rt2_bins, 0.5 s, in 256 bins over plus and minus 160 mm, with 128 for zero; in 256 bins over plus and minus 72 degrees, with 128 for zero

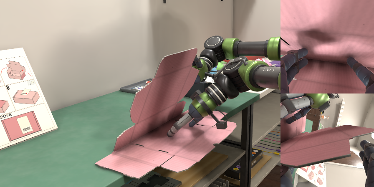R 494 -65 975, 10 99 4, -30 -1 95, 126, tips 0 -70 148, 12 74 147, -12 74 147. L 464 22 842, 68 -21 -71, 22 97 -8, 79, tips 0 49 145, 12 -47 147, -12 -47 147. Base. Camera 113 851 1189, 49 -83 -26, -87 -49 -6

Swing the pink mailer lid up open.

0 131 127 132 128 129 128 0 128 124 126 128 128 128 128 128 128 128 128 128 128 128 128 94 128 128 128 128 128 128 128 128 128 128 128 128
